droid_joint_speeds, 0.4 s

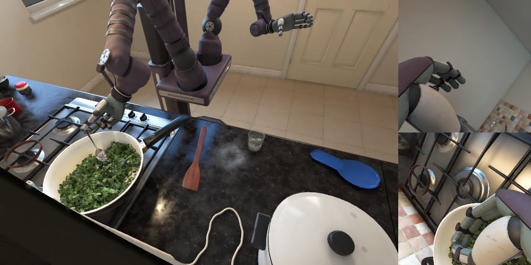R joints 39 -19 -40 114 104 -51 48, -45 -728 1120, -29 -93 -22, -49 35 -80, 0, tips 16 36 139, 24 47 140, 8 47 140, -9 36 58, -23 36 52. L joints 6 13 -9 141 135 82 -105, 508 67 1180, 46 -88 9, -79 -46 -41, 114, tips 15 24 137, 21 -109 141, 4 -109 141, -13 -110 136, -28 -111 118. Torso joints 526. Camera 508 -1010 1587, -30 60 -74, 92 38 -7

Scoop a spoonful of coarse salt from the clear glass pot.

[-0.04, 0.37, 0.10, -0.31, 0.07, -0.50, -0.42, 1.00, 0.000, 0.000, 0.000, 0.000, 0.000, 0.000, 0.000, 0.000, 0.000, 0.000, 0.000, 0.000, 0.000, 0.000, 0.000, 0.00, 0.00, 0.00, 0.00, 0.00, 0.00, 0.00, 0.00, 0.000, 0.000, 0.000, 0.000, 0.000, 0.000, 0.000, 0.000, 0.000, 0.000, 0.000, 0.000, 0.000, 0.000, 0.000, 0.000]
